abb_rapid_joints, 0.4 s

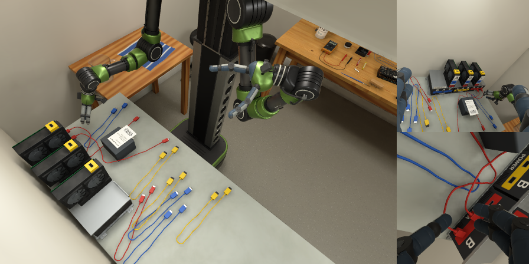R joints 2 6 95 -18 -94 -49, 586 -237 956, 53 20 -82, 48 73 49, 28, tips 0 -23 145, 12 22 146, -12 22 147. L joints 66 19 137 133 -107 100, 368 352 1433, 81 -50 -29, -40 -85 34, 126, tips 0 75 145, 12 -74 147, -12 -74 147. Torso joints 776. Base. Camera 805 582 1934, -46 -32 -83, -65 76 7
T_ROB_R: MoveAbsJ [1.5,5.9,94.7,-17.9,-93.8,-49.1], vmax, fine, tool0;
T_ROB_R: g_MoveTo 27.7;
T_ROB_R: Set_thumb [0.0,-23.0,145.2];
T_ROB_R: Set_index [11.5,21.8,146.3];
T_ROB_R: Set_middle [-11.5,21.6,146.5];
T_ROB_L: MoveAbsJ [66.4,19.2,137.4,132.5,-106.7,99.6], vmax, fine, tool0;
T_ROB_L: g_MoveTo 126.1;
T_ROB_L: Set_thumb [0.0,75.2,145.4];
T_ROB_L: Set_index [11.5,-74.1,146.5];
T_ROB_L: Set_middle [-11.5,-74.1,146.5];
Set_torso [775.7];
Set_base [0.0,0.0,0.0];

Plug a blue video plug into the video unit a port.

T_ROB_R: MoveAbsJ [4.8,-5.7,107.7,1.1,-100.4,-6.3], vmax, fine, tool0;
T_ROB_R: Set_thumb [0.0,-22.4,144.7];
T_ROB_R: Set_index [11.5,21.9,146.2];
T_ROB_R: Set_middle [-11.5,21.8,146.5];
T_ROB_L: MoveAbsJ [66.3,19.2,137.4,132.4,-106.7,99.6], vmax, fine, tool0;
Set_base [0.1,0.0,0.0];
